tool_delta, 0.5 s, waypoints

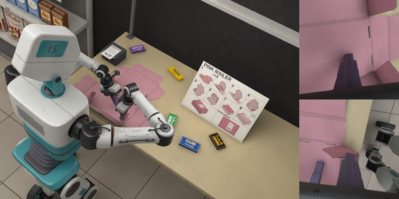R 24 1542 1109, -13 99 6, -57 -2 -82, 0. L 5 1619 1232, 42 87 -27, 71 -50 -50, 0. Base. Camera 1635, 9 77 63, 99 -11 0

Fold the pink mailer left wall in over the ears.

R503456512503500500500 L498492510502499500501 B500500500
